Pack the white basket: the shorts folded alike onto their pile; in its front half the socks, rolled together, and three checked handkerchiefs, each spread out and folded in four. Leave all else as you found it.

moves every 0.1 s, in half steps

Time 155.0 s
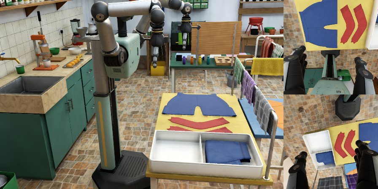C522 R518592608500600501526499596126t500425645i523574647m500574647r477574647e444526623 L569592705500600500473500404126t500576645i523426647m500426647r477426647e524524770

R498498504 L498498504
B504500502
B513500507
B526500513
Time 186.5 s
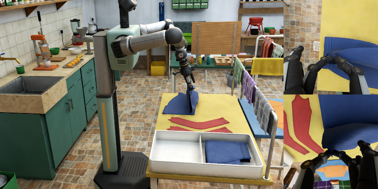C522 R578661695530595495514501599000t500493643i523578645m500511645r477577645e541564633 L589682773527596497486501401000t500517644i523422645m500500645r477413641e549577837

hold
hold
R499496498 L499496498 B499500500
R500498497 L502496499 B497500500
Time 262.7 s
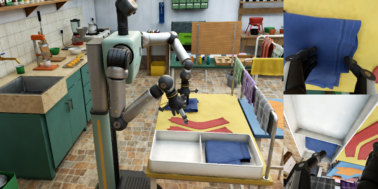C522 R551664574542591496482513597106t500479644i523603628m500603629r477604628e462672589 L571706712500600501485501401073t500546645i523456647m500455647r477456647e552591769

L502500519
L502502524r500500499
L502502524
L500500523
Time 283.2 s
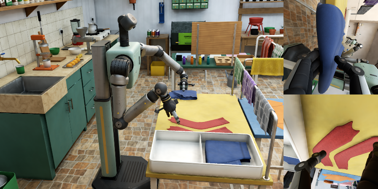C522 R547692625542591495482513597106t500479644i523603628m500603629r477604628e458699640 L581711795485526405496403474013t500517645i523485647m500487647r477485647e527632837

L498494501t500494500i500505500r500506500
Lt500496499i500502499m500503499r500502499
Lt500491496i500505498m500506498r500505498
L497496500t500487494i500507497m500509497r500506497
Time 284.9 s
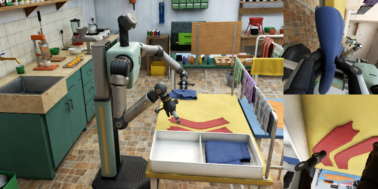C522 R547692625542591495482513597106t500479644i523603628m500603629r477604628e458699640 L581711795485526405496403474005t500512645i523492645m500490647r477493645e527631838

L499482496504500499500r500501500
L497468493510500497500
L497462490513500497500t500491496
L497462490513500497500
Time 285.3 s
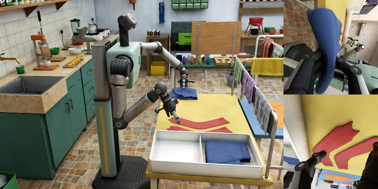C522 R547692625542591495482513597106t500479644i523603628m500603629r477604628e458699640 L581705794486533407495406467005t500512645i523492645m500490647r477492646e525623840

L496462488512502498500m500507497
L497464487512500498500
L497466484513500497500
L495466484513500497500i500502500m500507498
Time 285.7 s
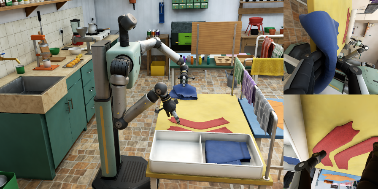C522 R547692625542591495482513597106t500479644i523603628m500603629r477604628e458699640 L580699791486541410494409459005t500512645i523492645m500490647r477492646e523613842

L495464481512500498500e484480505
L495466478512502498500e488490507
L494466477513502497500e484492505
L494466477513500497500e482494507
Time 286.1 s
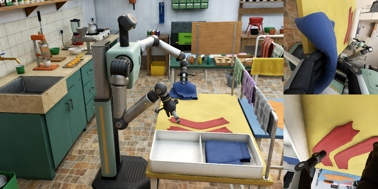C522 R547692625542591495482513597106t500479644i523603628m500603629r477604628e458700640 L580691787487551415492414449005t500512645i523491646m500489647r477492646e518610845

Re501498502 L494468477512500498500t500492497e487496506
L494472477512502498500e491498502
L494472474512502498500i500502499e491504505
L494470474512500498500e490500503
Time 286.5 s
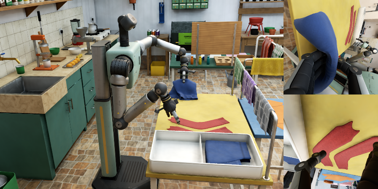C522 R547692625542591495482513597106t500479644i523603628m500603629r477604628e458699640 L579686782487558419490419443005t500512645i523491646m500489647r477492646e515610846

L494472474512500498500t500493497e494500505
L494474474512500498500m500507498r500501499e497502503
L493476472512500498500
L493474469512500498500
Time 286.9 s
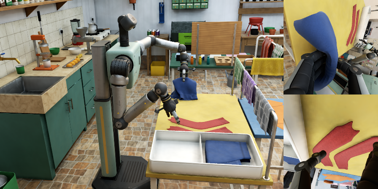C522 R547692625542591495482513597106t500479644i523603628m500603629r477604628e458699640 L578681777488565425490424436005t500512645i523491646m500489648r477491646e513610847

L494474467512500498500
L493476469512500498500
L494478467512500498500
L493480469512500498500
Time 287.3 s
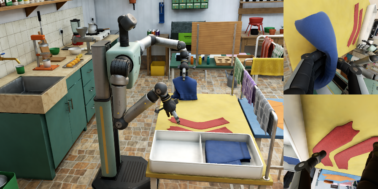C522 R547692625542591495482513597106t500479644i523603628m500603629r477604628e458699640 L577676769489573432489431428005t500512645i523491646m500489648r477491646e514608847

L495486481
hold
hold
hold
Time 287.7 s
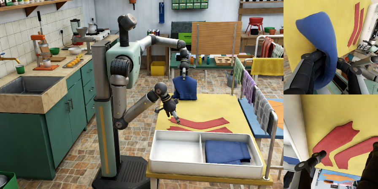C522 R547692625542591495482513597106t500479644i523603628m500603629r477604628e458699640 L577675768490574434489433427005t500512645i523491646m500489648r477491646e514607846

R499496498 L497494500
R497486497e500486500 L497484497e502484499
R497472497e498470501 L497470497e502468499
R497460500e500460500 L497458500e502460499
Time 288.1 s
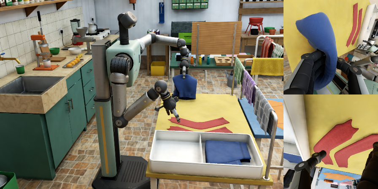C522 R547687625542591495482513597106t500479644i523603628m500603629r477604628e458696640 L577670768490574433489433427005t500512645i523491646m500489648r477491646e514604846

R497450500e507458497 L497448500e502458499
R499448498e511458494 L499446498e502456499
R499454498e506460498 L497452497e502456499
R499458498e502460499 L496458498e502458499
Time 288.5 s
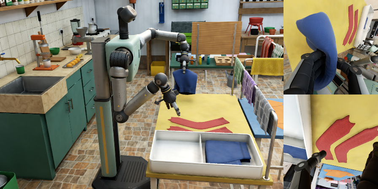C522 R547677625542591495482513597106t500479644i523603628m500603629r477604628e460687639 L577660768490574434489433427005t500512645i523491646m500489648r477491646e514595846

R496462498e498460501 L497460500e502460499
R496458498e500460500 L499456498e502458499
R499460498e501460502 L499456498e502460499
R499460498e500458500 L497456497e502458499
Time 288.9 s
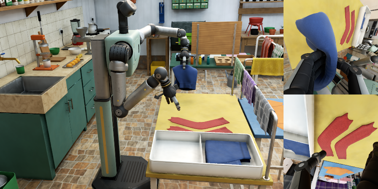C522 R547668625542591495482513597106t500479644i523603628m500603629r477604628e460678639 L577651768490574433489433427005t500512645i523491646m500489648r477491646e514586846

R496460498e502460499 L497458500e502458499
R497460497e502462499 L497458500e502460499
R499466498e497462503 L496464498e502462499
R499476498e491464508 L497474497e504466499
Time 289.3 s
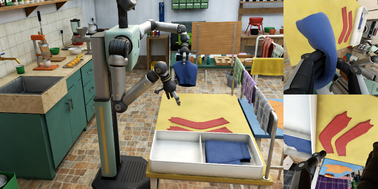C522 R547660625542591495482513597106t500479644i523603628m500603629r477604628e459669639 L577643768490574433489433427005t500512645i523491646m500489648r477491646e514577846

Le504482499
hold
hold
hold
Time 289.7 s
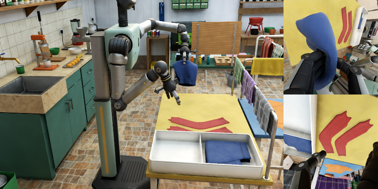C522 R547660625542591495482513597106t500479644i523603628m500603629r477604628e458667640 L577643768490574433489433427005t500512645i523491646m500489648r477491646e514575846

hold
hold
hold
hold
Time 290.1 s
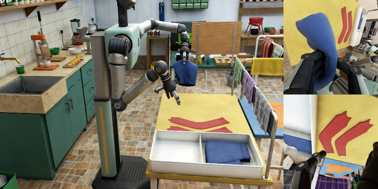C522 R547659625542591495482513597106t500479644i523603628m500603629r477604628e458667640 L577642768490574433489433427005t500512645i523491646m500489648r477491646e514575846

hold
hold
hold
hold
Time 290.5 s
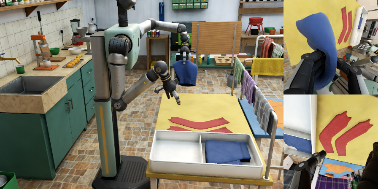C522 R547659625542591495482513597106t500479644i523603628m500603629r477604628e458667640 L577642768490574433489433427005t500512645i523491646m500489648r477491646e514575846

hold
hold
hold
hold
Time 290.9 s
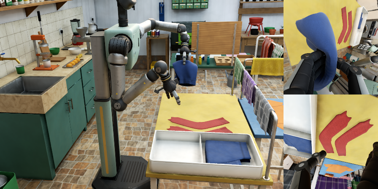C522 R547659625542591495482513597106t500479644i523603628m500603629r477604628e458667640 L577642768490574433489433427005t500512645i523491646m500489648r477491646e514575846

hold
hold
hold
hold
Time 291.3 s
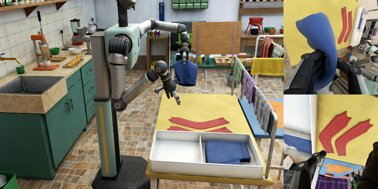C522 R547659625542591495482513597106t500479644i523603628m500603629r477604628e458667640 L577642768490574433489433427005t500512645i523491646m500489648r477491646e514575846

hold
hold
hold
hold
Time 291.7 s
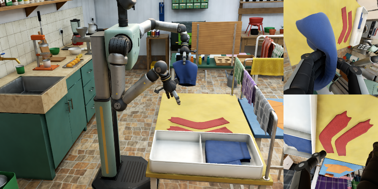C522 R547659625542591495482513597106t500479644i523603628m500603629r477604628e458667640 L577642768490574433489433427005t500512645i523491646m500489648r477491646e514575846

hold
hold
hold
hold
hold
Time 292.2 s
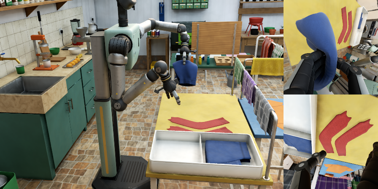C522 R547659625542591495482513597106t500479644i523603628m500603629r477604628e458667640 L577642768490574433489433427005t500512645i523491646m500489648r477491646e514575846

L503496485504490499500
L507496471508480501500
R496498498 L510496464508476501500
L510496464508476501500
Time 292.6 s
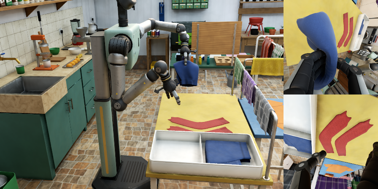C522 R547659625542591495482513597106t500479644i523603628m500603629r477604628e458667640 L579642763497577436498436423005t500512645i523491646m500489648r477491646e515575846

L510496464508476501500
L511496463508476501500
L510496461507476502500
L510496461507476502500
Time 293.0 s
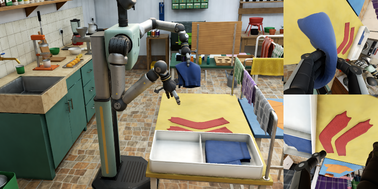C522 R547659625542591495482513597106t500479644i523603628m500603629r477604628e458667640 L582642755507581442514441420005t500512645i523491646m500489648r477491646e518573845

L510496461508476501500
L509496460508476501500
L510496458508476501500
L510496458508478501500
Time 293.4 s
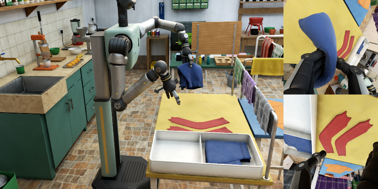C522 R547659625542591495482513597106t500479644i523603628m500603629r477604628e458667640 L585642747516585449529447421005t500512645i523491646m500489648r477491646e525570840

L510496458510476502500
L510496458510476502500e548474461
L509496457508476501500e549468453
L511496456508476501500
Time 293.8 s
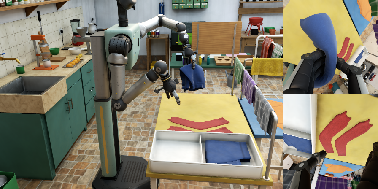C522 R547659625542591495482513597106t500479644i523603628m500603629r477604628e458667640 L588642738523588458544453424005t500512645i523491646m500489648r477491646e535565832

L511496456507476502500
L511498456507476502500
L511496456507476505500
L511496456505476506500
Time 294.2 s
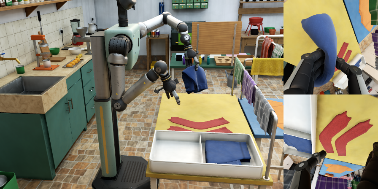C522 R547659625542591495482513597106t500479644i523603628m500603629r477604628e458667640 L591642729527591468559458431005t500512645i523491646m500489648r477491646e546560820

L512496454504476505500
L511498456504478505500
L511496453503476507500
L511498453503476507500
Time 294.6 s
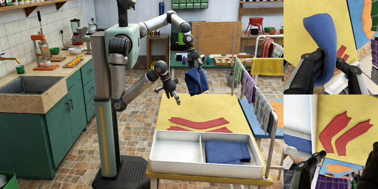C522 R547659625542591495482513597106t500479644i523603628m500603629r477604628e458667640 L594642719527593475572463442005t500512645i523491646m500489648r477491646e554557805

L512496452505476506500
L512496452504476505500
L511496450504476505500e521488421
L511498450505476506500e519490418
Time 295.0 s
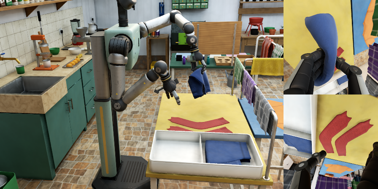C522 R547659625542591495482513597106t500479644i523603628m500603629r477604628e458667640 L597642708527595484584469455005t500512645i523491646m500489648r477491646e560555789

L511498450505476506500e516496421
L511498450504476505500e513502420
L513496449502476506500e507500420
L512496447502476506500e501492415
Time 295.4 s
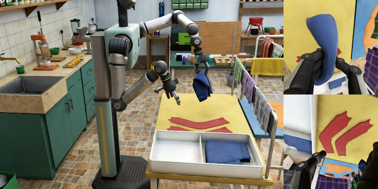C522 R547659625542591495482513597106t500479644i523603628m500603629r477604628e458667640 L600642697524597491592475471005t500512645i523491646m500489648r477491646e563554771

L513496449504476505500e496488411
L511496453504478505500e494494415
L505496471503486503500
hold
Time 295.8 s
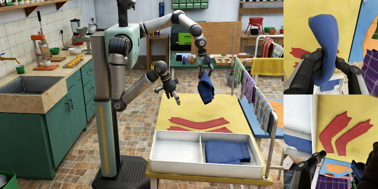C522 R547659624542591495482513598106t500479644i523603628m500603629r477604628e458667640 L603642687521598497597479485005t500512645i523491646m500489648r477491646e562552755

L498498504
hold
Lt500493497
hold
